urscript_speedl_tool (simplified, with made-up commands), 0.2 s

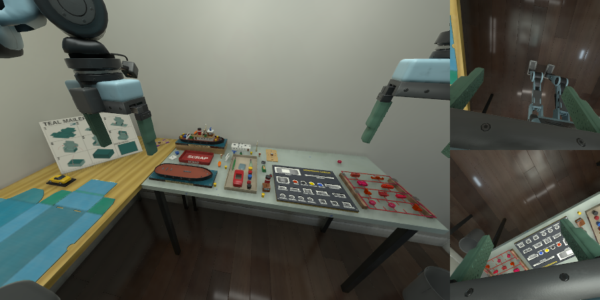R 311 119 227, 0 100 0, -87 0 49, 95. L -203 148 273, 0 100 0, 96 0 -28, 110. Base. Head 16 31. Camera 550, 0 51 86, 100 0 0

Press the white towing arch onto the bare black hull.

right: speedl(in_tool([-0.044, -0.229, 0.166, -0.01, -0.01, 0.49]), a=5)
right: rq_move(46)
left: speedl(in_tool([0.000, 0.000, 0.000, 0.00, 0.00, 0.00]), a=5)
left: rq_move(0)
set_base([0.000, 0.000, 0.00])
set_head([0.00, 0.00])
